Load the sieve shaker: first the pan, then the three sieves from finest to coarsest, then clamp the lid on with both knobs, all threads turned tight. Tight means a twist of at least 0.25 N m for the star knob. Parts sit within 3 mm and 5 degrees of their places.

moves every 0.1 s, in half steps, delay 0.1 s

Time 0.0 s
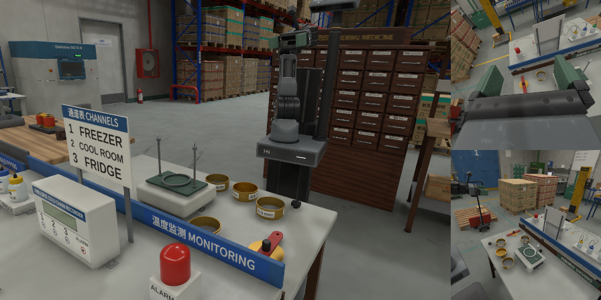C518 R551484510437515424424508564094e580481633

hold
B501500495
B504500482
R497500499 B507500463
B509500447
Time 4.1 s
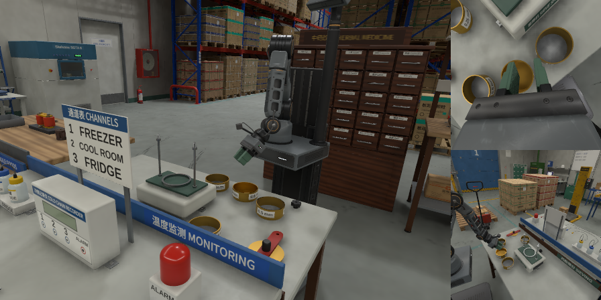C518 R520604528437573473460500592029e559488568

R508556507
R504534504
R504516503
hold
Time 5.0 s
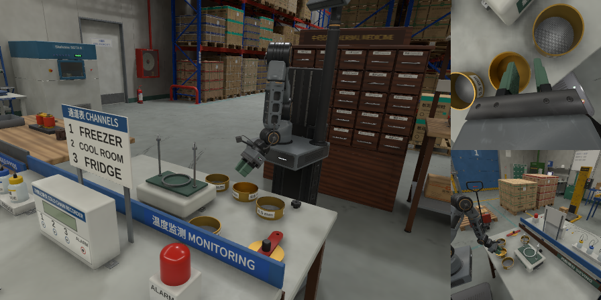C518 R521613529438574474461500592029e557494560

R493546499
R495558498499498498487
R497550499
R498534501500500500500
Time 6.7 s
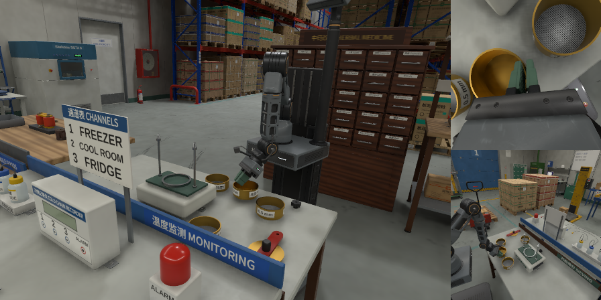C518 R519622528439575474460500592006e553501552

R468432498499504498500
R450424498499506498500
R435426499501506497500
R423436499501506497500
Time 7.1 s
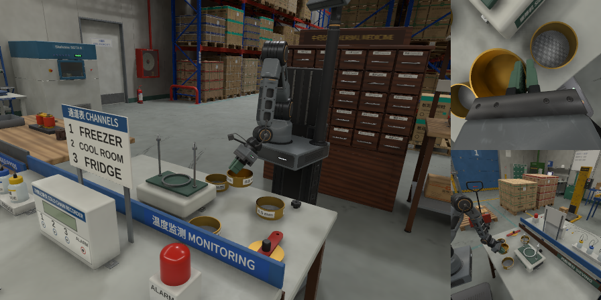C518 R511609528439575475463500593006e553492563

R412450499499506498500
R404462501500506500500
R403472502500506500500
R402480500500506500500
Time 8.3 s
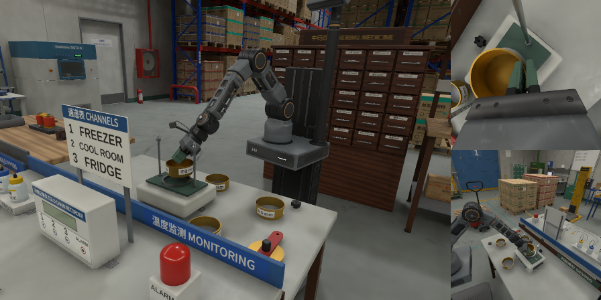C518 R453599518436575482473500596006e529502567

R494506488
R500502496
hold
hold
R502502499
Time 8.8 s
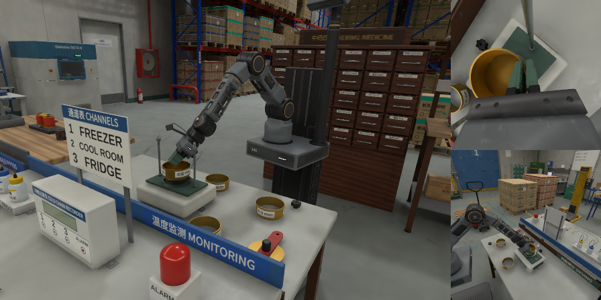C518 R452599516436575482473500596006e529503566

R502506499
R501508497
R501510497499500503500
R502510499
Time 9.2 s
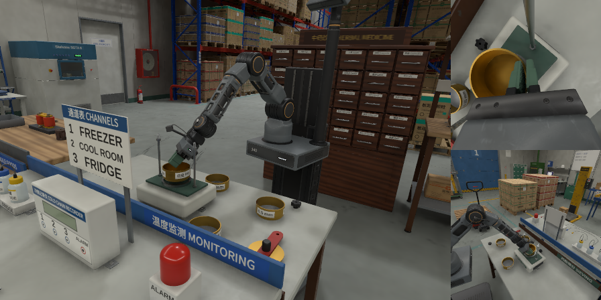C518 R452601516436574482473500596006e528504565

R502510499
R500510500
R500512500
R500510500
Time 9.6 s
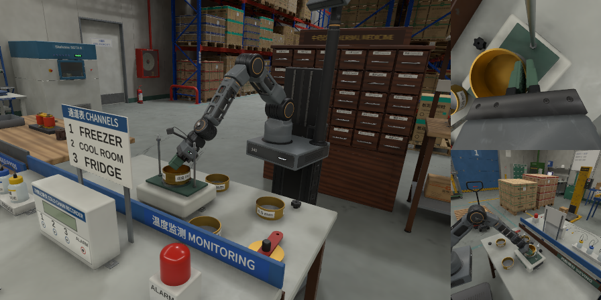C518 R452603515435574482473499596006e528505565

R500506500
hold
hold
R500500500502500499523
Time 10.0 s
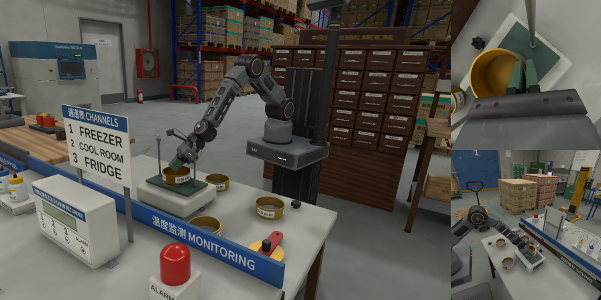C518 R452605515435574482473499596006e527506564

hold
hold
hold
hold
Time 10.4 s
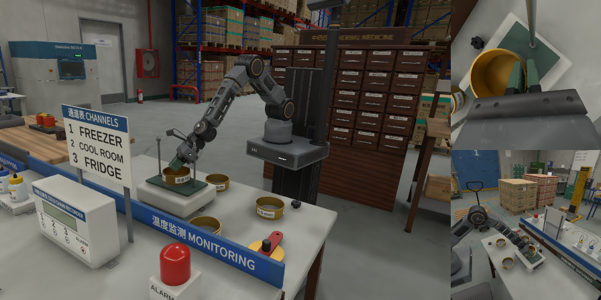C518 R452605515436574483473499596013e527506564

hold
hold
hold
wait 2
R500488500
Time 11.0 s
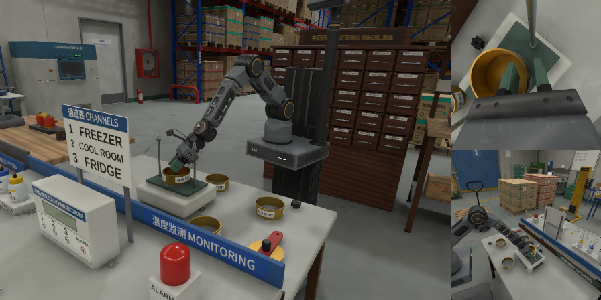C518 R452605515436574483473499596029e527506564

R502474499
R510458497
R521450494
R550456488498498501500
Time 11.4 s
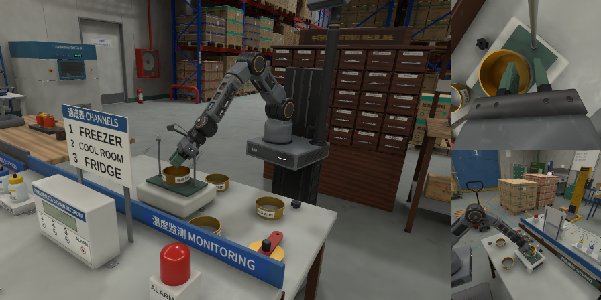C518 R454598515436574483473499596029e529503566

R580470482499496503500
R599488475499494503500
R605502467499492503500
R598514455499492503500
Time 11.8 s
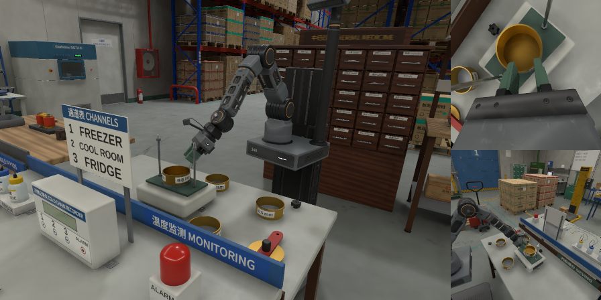C518 R474593510435573479468499595029e542495566

R587520441499494503500
R566530422499492503500
R543534407497490504500
R519536396497490504500
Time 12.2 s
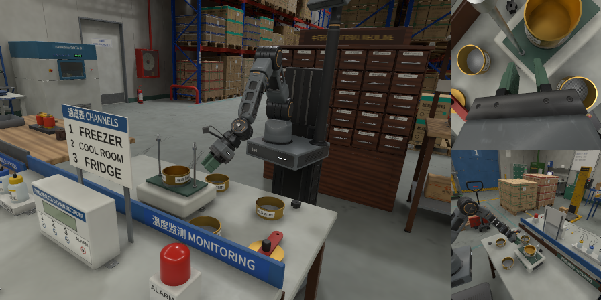C518 R489599494434571474463499593029e547500557

R502534394496490504500
R489534394496488506500
R479536396496488506500
R475538407496490504500
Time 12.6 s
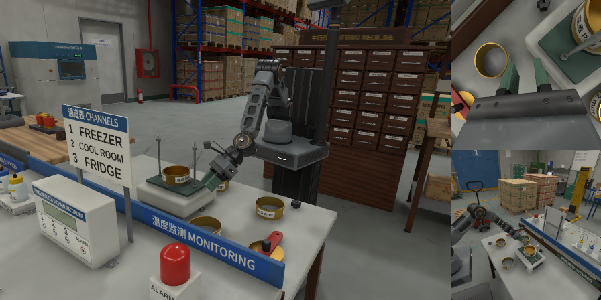C518 R489606474434568469457499590029e546510547

R476538422497492504500
R482530446499494503500
R488522468
R493510486
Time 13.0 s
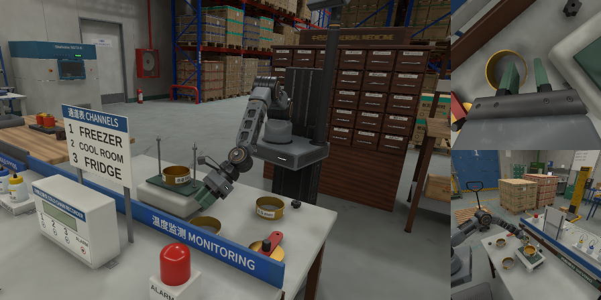C518 R485614459434566465452499588029e543528538

hold
hold
hold
hold
R496508496
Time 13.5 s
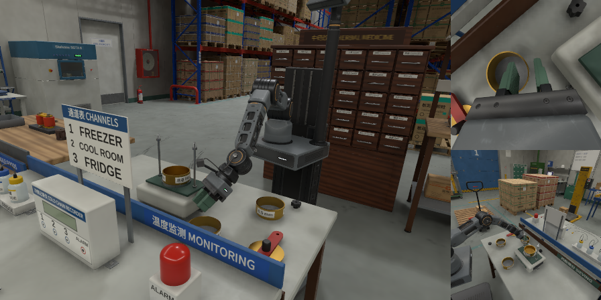C518 R485614458434566464452500588029e543529538

R490522494
R487540491
R487552491498500501487
R492546493
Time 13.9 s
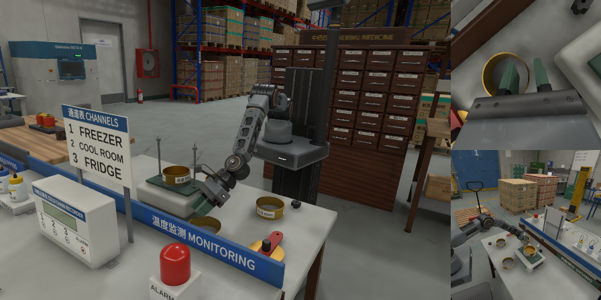C518 R483620457434566464452500588029e542533536

R496532497
R500514500
hold
R500500500
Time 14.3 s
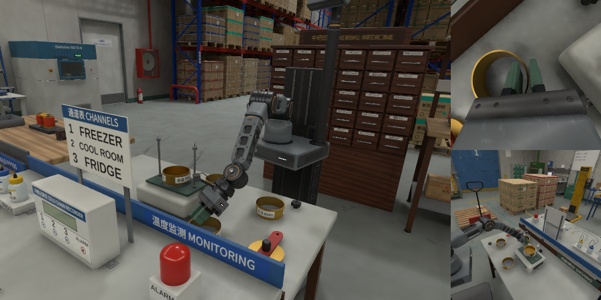C518 R482626456434566464452500588016e541540535

R500500500500500500483
hold
hold
hold
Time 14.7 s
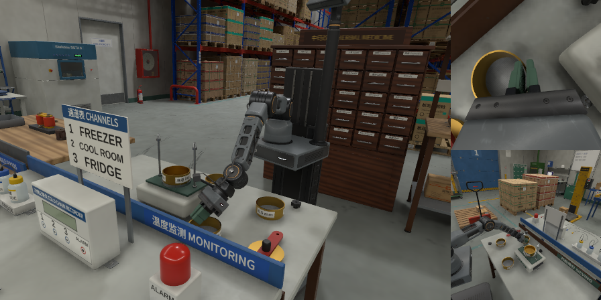C518 R482626456434566464452500588006e541540535

hold
hold
R500488500
R501474502
R502458513
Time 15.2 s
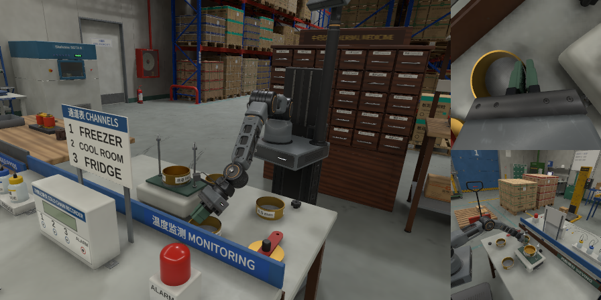C518 R482624456434566464452500588006e541540535

R507450528
R515444553499504498500
R523444576501506497500
R525446590502506499500
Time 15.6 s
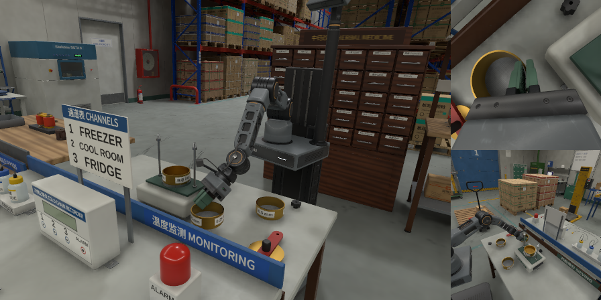C518 R485612467434566465454500589006e543522541

R527450594502506499500
R526454596501508497500
R523456598501508497500
R517458601501508497500
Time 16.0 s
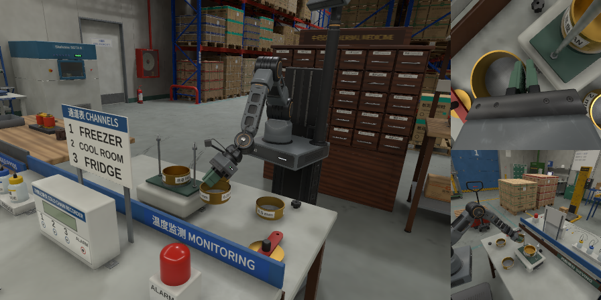C518 R490602487433567469458500591006e547504552

R511458602499508498500
R498458602500508500500
R485460599500508500500
R465464594500508500500
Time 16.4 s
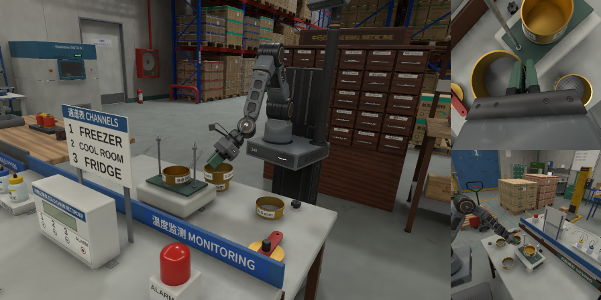C518 R490593509432568472463500593006e549492567

R445468586501508502500
R422476568501508502500
R409484546499508503500
R399492517498508501500
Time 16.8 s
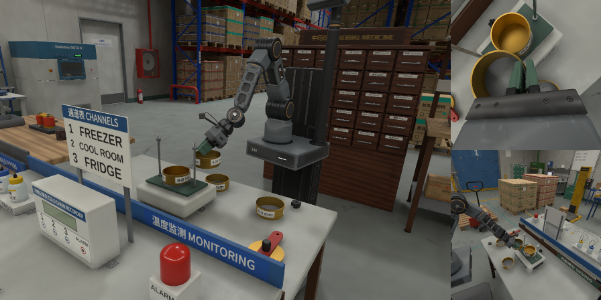C518 R475588523430567476468500595006e545489575

R398498493498508501500
R411506471499508503500
R430514459
R454514463498502501500
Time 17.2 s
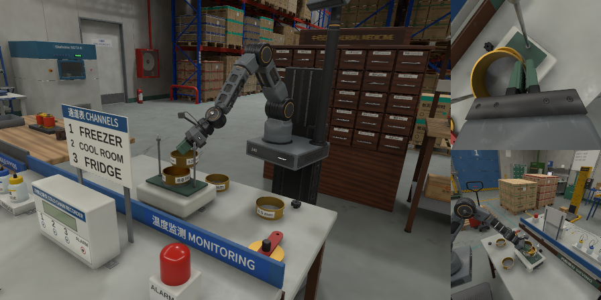C518 R457589520428566480473500596006e537494572

R474512475
R491506487
R499500494500500500500
hold
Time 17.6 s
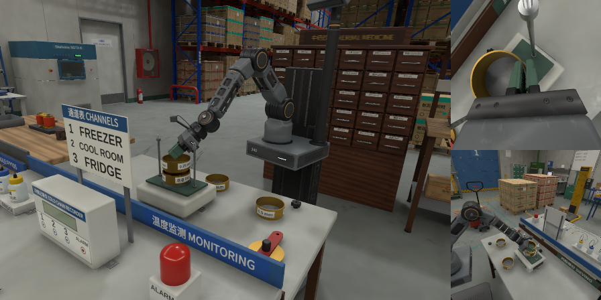C518 R452591516428566479473500596006e532499568

hold
R500500500
R500504500
R500508500501500502500
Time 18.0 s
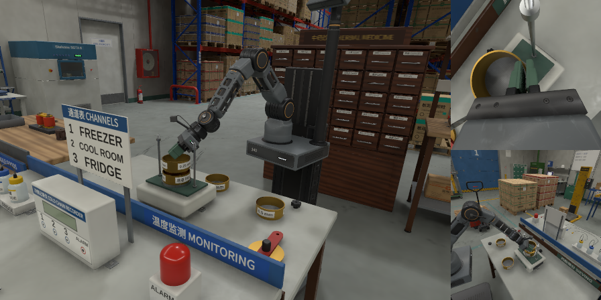C518 R452591515428566480473500596006e532500568

R500510500
R500510500
R500510500
R500512500
